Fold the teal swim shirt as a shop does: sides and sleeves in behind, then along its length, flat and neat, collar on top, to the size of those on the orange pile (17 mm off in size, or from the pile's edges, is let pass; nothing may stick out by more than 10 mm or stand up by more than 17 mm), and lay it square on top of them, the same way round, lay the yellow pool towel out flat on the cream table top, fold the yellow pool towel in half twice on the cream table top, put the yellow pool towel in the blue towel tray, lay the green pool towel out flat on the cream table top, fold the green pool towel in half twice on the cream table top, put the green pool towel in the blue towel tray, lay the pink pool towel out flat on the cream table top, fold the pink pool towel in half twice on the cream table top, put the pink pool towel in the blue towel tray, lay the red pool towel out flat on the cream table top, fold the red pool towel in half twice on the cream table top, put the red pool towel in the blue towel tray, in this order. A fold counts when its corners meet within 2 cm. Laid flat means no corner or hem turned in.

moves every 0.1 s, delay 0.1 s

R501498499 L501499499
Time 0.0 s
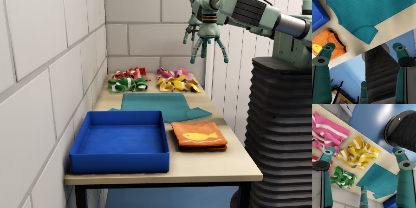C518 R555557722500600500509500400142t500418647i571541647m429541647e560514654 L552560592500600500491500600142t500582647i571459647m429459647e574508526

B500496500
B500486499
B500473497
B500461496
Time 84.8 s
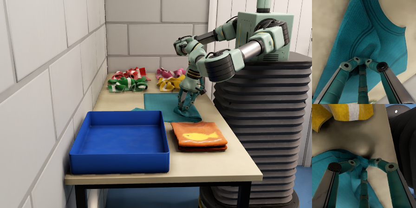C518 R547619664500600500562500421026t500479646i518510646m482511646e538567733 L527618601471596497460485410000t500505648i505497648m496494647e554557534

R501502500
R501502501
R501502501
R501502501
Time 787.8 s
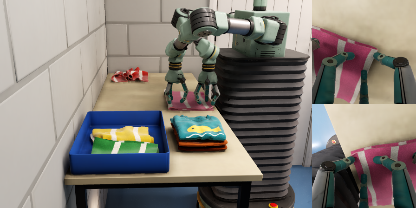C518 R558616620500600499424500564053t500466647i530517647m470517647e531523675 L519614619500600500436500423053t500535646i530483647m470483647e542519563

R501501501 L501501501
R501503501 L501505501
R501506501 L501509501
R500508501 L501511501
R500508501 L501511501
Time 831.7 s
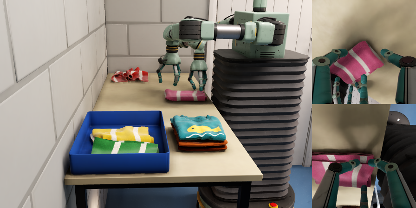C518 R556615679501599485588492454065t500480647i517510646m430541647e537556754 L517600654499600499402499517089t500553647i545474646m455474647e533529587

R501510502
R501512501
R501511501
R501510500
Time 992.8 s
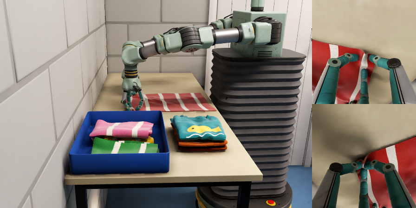C518 R463622665500600501576500436005t500488642i508504640m491504641e528549691 L469621609500600500436500423036t500522647i521489646m473485647e533539589

R508502500t500523485i472485477m529484475 L504502502t500495500i496501500m505502500
R508502499 L504502502t500495500i496501500m505502500
Ri472485476 L504503502t500495500i496501500
Lt500495500i496501500m505502500
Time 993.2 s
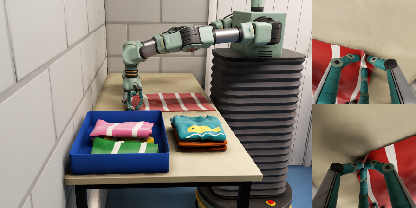C518 R464622664500600501576501436004t500488642i508504641m492504641e527549694 L469621610500600500436500423026t500516647i518491646m476487647e533538589

Rt500524485 L504502500t500495500i496501501m505502500
Lt500495500i496501501m505502500
L503503499t500495500i496502500m506502500
Rt500524484 Lt500494500i495502500
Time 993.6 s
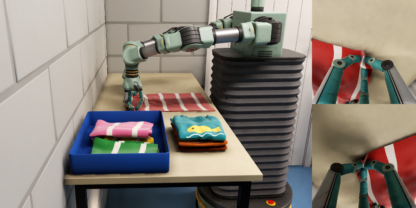C518 R464621664500600501576501436004t500488642i508504641m491504641e527549694 L469621610500600500436500423019t500510647i514492647m478488647e533538589

R505502501m530484474 Lt500494499i494503499m502500499
L503503499t500493499
Lt500492496i491505495m510505496
Ri471484475 Lt500480487i476514483m526515485
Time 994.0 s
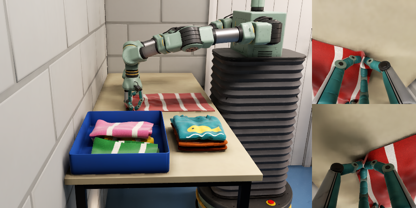C518 R464621664500600501576501436004t500488643i508504641m492504642e527549694 L469621610500600500436500423015t500507648i512492648m479488647e533538589

Lt500470477i464522468m538522472
Lt500467473i462524462m538522467
Lt500469475i463524464m534521470
R505502502
R506499502 L504499499m533520470
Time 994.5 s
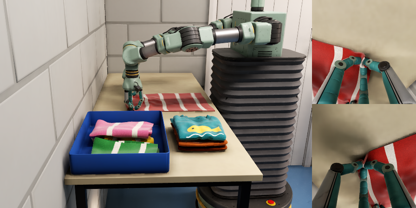C518 R464621664500600501577500436004t500488643i508504641m492504642e527549694 L470621610500600500436500423006t500504646i510492645m487492644e533538589

R508496503 L505495499
R509492503 L507491499
R510488504 L508488500
R511485504t500525483 L509484500
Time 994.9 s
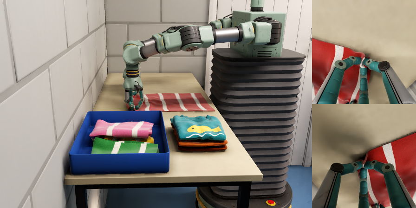C518 R465620664500600501577500436004t500488643i508504641m492503642e526548698 L470620610500600500436500423005t500504646i510492645m488492644e533537588

R512482505 L511483501
R513481504m530484473 L511481501
R513480504i471484474 L512480501
R514480504 L513480501
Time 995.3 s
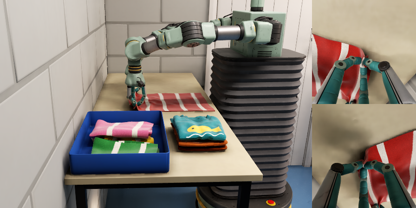C518 R469616664500600500577500436004t500488643i508504642m492504642e524544706 L473616611500600500436500423005t500504646i510492645m488492644e534532584

R514479505 L514479501
R516478505 L515479501
R516478505 L516478502
R517477504 L518478502
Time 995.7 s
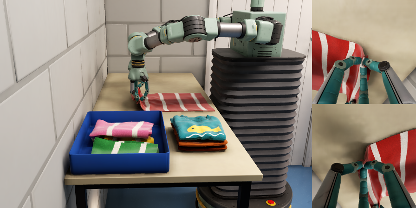C518 R473609665500600500577500436004t500488643i508504642m492504642e523540713 L477610611500600500436500424005t500504646i510492645m488492644e536527580

R519478505 L519478503
R520478505 L520478503
R520478505 L520478503
R516483504499500499500 L516483502
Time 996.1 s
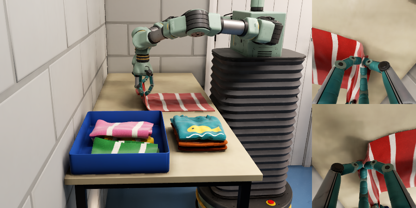C518 R478603666500600500577500436004t500488643i508504642m492504642e522536719 L483603612500600500436500423005t500504646i510492645m488492644e538521575

hold
hold
R503497502500500500500
hold
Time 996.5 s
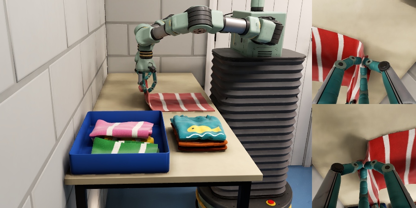C518 R481600666501600500577499436004t500488643i508504642m492504642e522534723 L485600612500600500436500423005t500504646i510492645m488492644e540518573

hold
L502498500
hold
R506494502 L507493501
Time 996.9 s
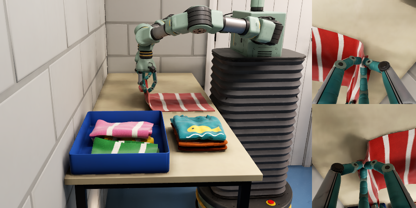C518 R481600666500600500577499436004t500488643i508504642m492504642e522533723 L486600612500600500436500423005t500504646i510492645m488492644e540518573

R513488503 L513488502
R519483504 L519483504
R524481504 L523481504
R525480504 L525480505
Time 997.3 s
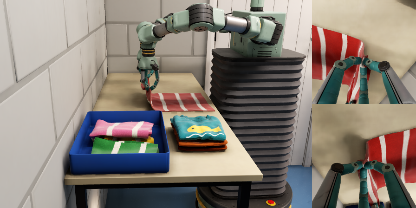C518 R485597666500600500577500436004t500488643i508504642m492504642e523532725 L489597613500600500436500423005t500504646i510492645m488492644e541515571

R526481504 L526481505
R527482504 L527482505
R528482504 L528483506
R530483504 L529483506
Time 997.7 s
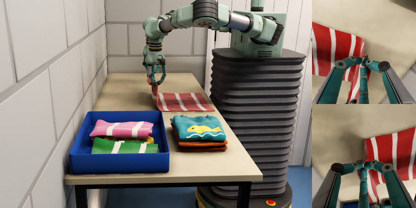C518 R492591667500600500577500436004t500488643i508504642m492504642e523528730 L497591615500600500436500423005t500504646i510492645m488492644e544510568

R531484505 L531485506
R532488505 L532488506
R532492505 L532493506
R532499505 L532498506
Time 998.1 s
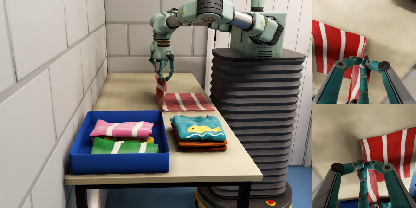C518 R502587669500600500577500436004t500488643i508504642m492503642e524525735 L506587616500600500436499423005t500504646i510492645m488492644e547506564

R532504505 L531504507
R532509505 L531509506
R531511505 L531512506
R530513504 L530513505
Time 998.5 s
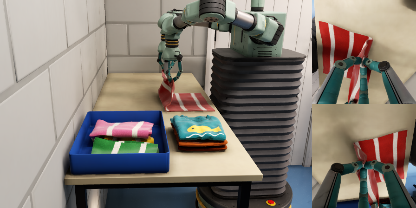C518 R512588670500600500577500436004t500488643i508504642m492503642e525527739 L516589618500600500436500423005t500504646i510492645m488492644e549506561

R529513504 L529513504e501505496
R528514503 L528513503
R527514503 L527513502
R526515503 L526514502
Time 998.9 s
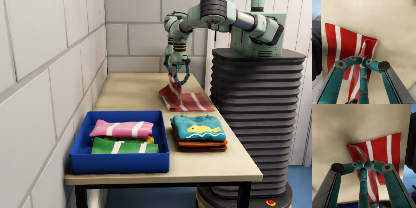C518 R521593671500600500577500436004t500488643i508504642m492503642e525530741 L525593619500600500436500423005t500504646i510492645m488492644e550508560

R525515503 L525515502
R524515503 L524516503
R523515503 L523516503
R522515502 L521515503
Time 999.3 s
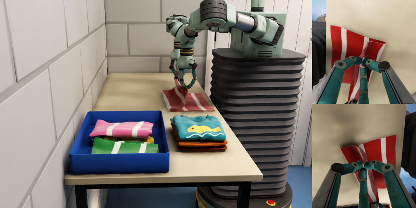C518 R528598672500600500577500436004t500488643i508504642m492503642e525535742 L532599620500600500436500423005t500504646i510492645m488492644e550510558

R521516502 L520515502
R520516502 L520515502
R518515502 L519515502
R517515502 L518515502
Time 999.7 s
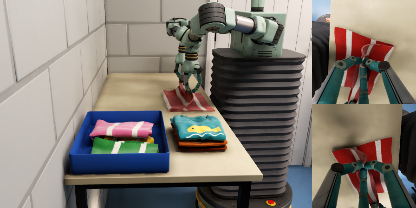C518 R535603672500600500577500436004t500488643i508504642m492503642e526539741 L538604620500600500436500423005t500504646i510492645m488492644e549514558

R516514502 L516515502
R515514502 L515514502
R514513502 L514513502
R513512501 L512512502e496509503
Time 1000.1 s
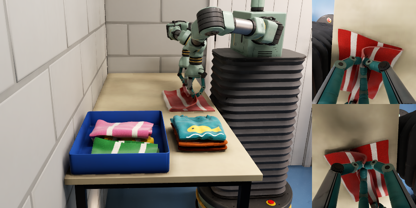C518 R539608673500600500577499436004t500488643i508504642m492503642e526543741 L543609621500600500436500423005t500504646i510492645m488492644e548518558

R512512501 L512512501e497509502
R510511501 L510510501e497508503
R509509501 L509509501e498509500
R507506501 L506506501e498506501
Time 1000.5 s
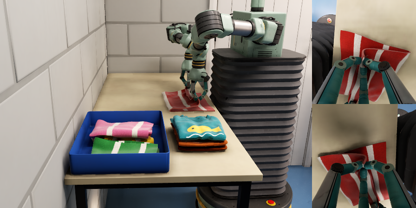C518 R543612673501600500577499436004t500488643i508504642m492503642e526547741 L547613621500600500436500423005t500504646i510492645m488492644e547521559

hold
hold
hold
hold
hold
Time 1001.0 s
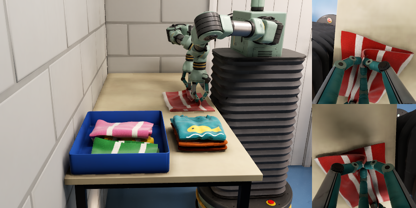C518 R544614673501600500577499436004t500488643i508504642m492503642e526548740 L548614621500600500436500423005t500504646i510492645m488492644e546523559

hold
hold
L500499500
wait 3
R500499501 L501499501
R500499502t500518488i477488482m524488481 Lt500478482i470519474m527517478
R500499503t500502498i495498497m505499497 L501499502t500500495i490508492m509506494
R501499503t500486503i513509504m487509504 L501499503t500520500i511496500m491496501
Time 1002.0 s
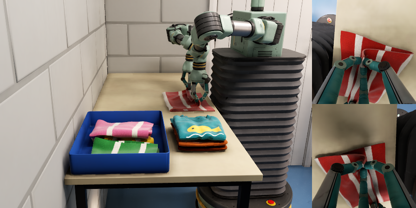C518 R544614673501600500577499436004t500488643i508504642m492503642e526548741 L547614621500600500436500423006t500505646i510492645m488492644e546523559

Rt500483504i517511505m483511505 Lt500523501i515492501m487492502
Rt500482504i519512505m481512505 Lt500523501i516489502m486490503
Rt500492501i511506502m490507502 Lt500511501i510493502m491494502
Rt500499500i503502500m497502500 Lt500502500i503498501m497498501
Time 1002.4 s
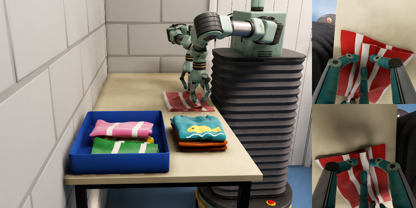C518 R544614674501600500577499436037t500472647i522513646m477513646e527548741 L547614622500600500436500423037t500527646i522488646m477487646e546523560

R501498500 L501498500
Lm501501500
R501496500 L501496500
R501495500 L501495501
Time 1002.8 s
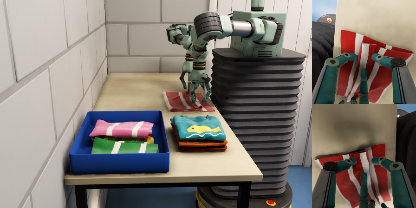C518 R544614674501600500577499436043t500471647i526515646m474515647e527548741 L547614622500600500436500423043t500530646i525485647m474485647e546523560

R501493500 L500493501
R500492501 L500492501
R500493501 L500493500
hold
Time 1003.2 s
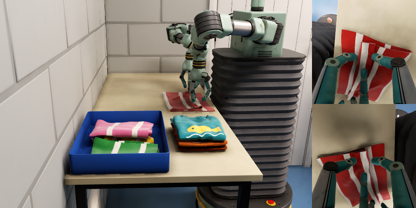C518 R543612674501600500577499436043t500471647i526515646m474515647e526547741 L547612622500600500436500423043t500530646i525485647m475485647e546522560

hold
hold
hold
R500491500t500491500i507504500m493504500 L499492500t500509500i508496500m492496500
R499484501t500486500i512507500m489507500 L496485499t500514500i512493500m488493500
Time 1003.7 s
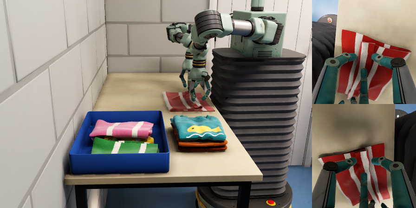C518 R543611674501600500577499436043t500471647i526515646m474515647e526546741 L547612622500600500436500423043t500530646i525485647m475485647e547521560

R497479501m489506500 L493481498t500512500
R495480501500499499500i507504500 L490481498
R492485500500497499500 L488485499500503500500
R489489498500494499500 L486489500500506500500
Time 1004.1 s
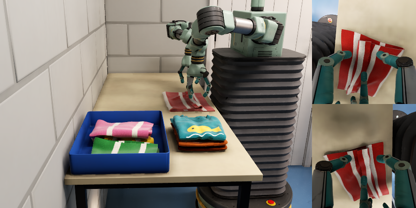C518 R542606674501600500577499436069t500458647i537521646m463521647e526543742 L545607621500600500436500423069t500543646i537479647m463479647e548518558

R486492497500490500500 L484492501500510500500
R483494495500485501500 L483494502500514500500
R481496494500481501500 L481495503500519500500e497489508
R479496493500478501500 L480496504500522500500
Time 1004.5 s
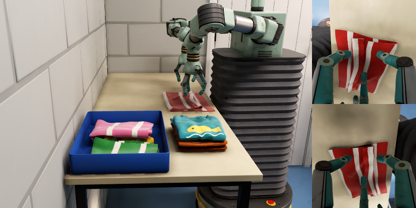C518 R537603673501600500584499446070t500457647i537522646m463521647e526540742 L539604621500600500427500431070t500543646i537479647m463479647e548515559

R479497493500477500500 L481497504500523500500
R480498493500478500500 L481497504500523500500
R481500493500479500500 L482499503500522500500
R482502493499481499500 L482501503501520499500
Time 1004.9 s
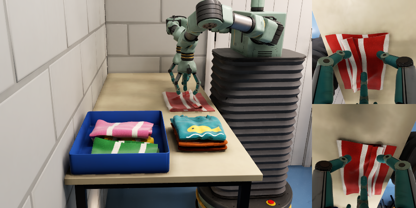C518 R530603670501600500595499468070t500457647i537522646m463521647e525536740 L533604622501600500413500451070t500543646i537479647m463479647e547512562

R483505494499482498500 L483505503501518498500
R484507495499483496500 L484507503501517497500
R485509495499484495500 L486509503501516496500
R487511495500485495500 L487510503502515495500
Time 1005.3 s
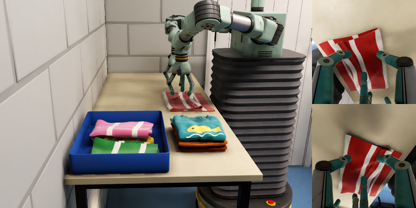C518 R525605668504600500599496487070t500457647i537522646m463521647e525535738 L527606623503600500405503470070t500543646i537479647m463479647e545512564

R489512495500486495500 L489511503502514495500
R490511496500487495500 L490511502502513495500
R492510497499490495500 L492510502501511496500
R494508497499492496500 L493508502501508496500
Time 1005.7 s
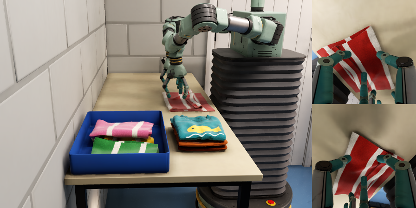C518 R521609667510599501599490503070t500457647i537522646m463521647e524536735 L523609624509600501401509485070t500543646i537479647m463479647e543515567

R496505499 L497505502500505497500
R499502500500497499500 L498502501
R500500500
hold
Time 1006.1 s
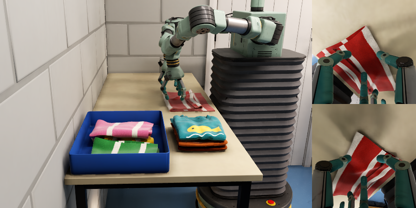C518 R519611666513599501599487508070t500457647i537522646m463521647e524537734 L522611624512599501401512491070t500543646i537479647m463479647e542517569

hold
hold
Lt500490500
Lt500486504
Lt500478498
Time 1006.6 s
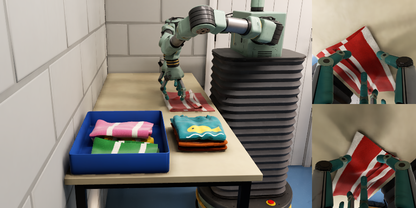C518 R519611666513599501599487509070t500457647i537522646m463521647e524537733 L522611624512599501401512491069t500541646i537479647m463479647e542518569

Lt500471490
Lt500468485
Lt500473486
Lt500479488
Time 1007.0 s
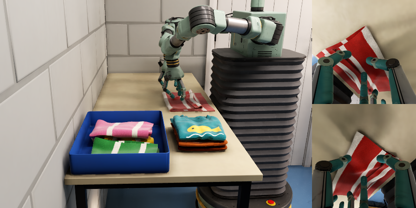C518 R519611666513599501599487509070t500457647i537522646m463521647e524537733 L522611624512599501401512491047t500509639i537479647m463479647e542518569

Lt500481487
Lt500485489
Lt500490492
Lt500496495
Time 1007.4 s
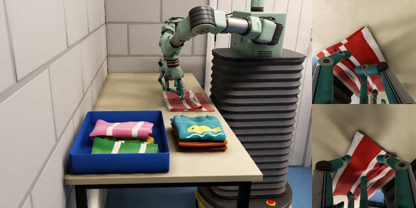C518 R519611666513599501599487509070t500457647i537522646m463521647e524537733 L522611624512599501401512491053t500483624i537479647m463479647e542518569

Lt500498496
Lt500499495
hold
Rt500510500 Lt500500496
Rt500514503
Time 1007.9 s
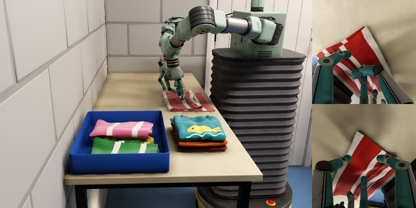C518 R519611666513599501599487509070t500457647i537522646m463521647e524537733 L522611624512599501401512491056t500478616i537479647m463479647e542518569

Rt500523498
Rt500530490
Rt500531486
Rt500527486 Lt500500501
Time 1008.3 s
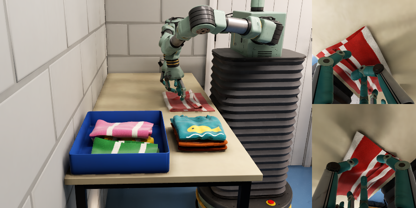C518 R519611666513599501599487509054t500481645i537522646m463521647e524537733 L522611624512599501401512491056t500478614i537479647m463479647e542518569

Rt500522487
Rt500520487
Rt500515489 Lt500500502
hold
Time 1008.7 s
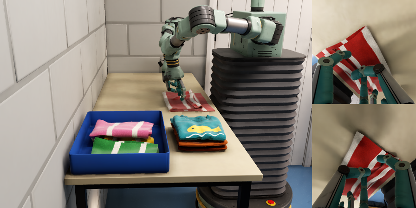C518 R519611666513599501599487509049t500512628i537522646m463521647e524537733 L522611624512599501401512491056t500478615i537479647m463479647e542518569

Rt500503495
Rt500501496 Lt500500498
Rt500500496 Lt500500497
Rt500500496
Rt500500496
hold
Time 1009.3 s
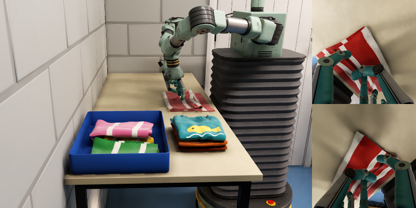C518 R519611666513599501599487509055t500521617i537522646m463521647e524537733 L522611624512599501401512491056t500478614i537479647m463479647e542518569

R502501501 L503500500
R504503501 L505502501
R505506501 L507505501t500500501
R506507501 L508506501
R507508501t500500501 L509507501t500500501
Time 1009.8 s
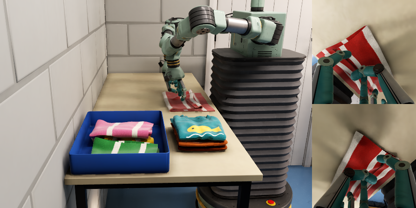C518 R520612666513599501599487509055t500521614i537522646m463521647e524538733 L523612624512599501401512491056t500478614i537479647m463479647e542518569

R507509501 L510507501t500500502
R508510501t500500502 L510508501
R509510501 L511509501t500500502
R510510501 L512509501
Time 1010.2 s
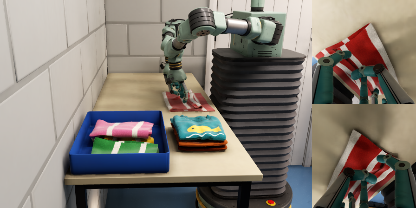C518 R522615666513599501599487509055t500521616i537522646m463521647e524540733 L525615625512599501401512491056t500478616i537479647m463479647e541520569

R511509501t500500498 L513509502t500500498
R513507502t500500497 L514508502t500500497
R515506502 L515506502
R516503502 L516504502
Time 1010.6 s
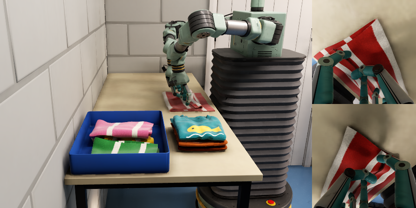C518 R525618667513599501599487509056t500521615i537522646m463521647e524543734 L529618625512599501401512491056t500478615i537479647m463479647e541522568

R517501502 L517501502e500500500
R517500502 L517500502e500499500
R517499502 L517499502e500498500
R517499502t500500501 L517499502t500500501
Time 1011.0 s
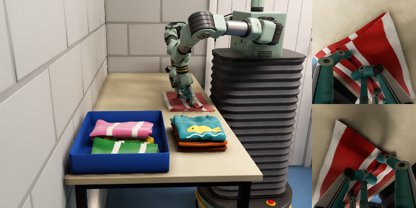C518 R530619667513599501599487509055t500521614i537522646m463521647e525544735 L534619625512599501401512491056t500478614i537479647m463479647e541522568

R517499502 L517499502
R517499502t500500501 L517499502t500500501
R516499502t500500501 L517499501t500500501
R515499502t500500502 L516499501t500500502
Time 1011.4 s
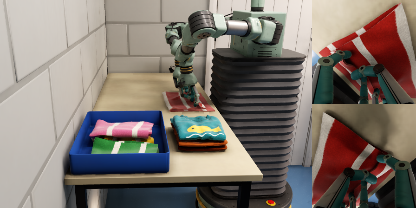C518 R535619668513599501599487509056t500521614i537522646m463521647e525545735 L539619626512599501401512491056t500478615i537479647m463479647e542522568

R514499502t500500502 L515499501
R513499501 L513499502
R513499501t500500498 L513499502t500500498
R511499501t500500497 L511498502t500500497
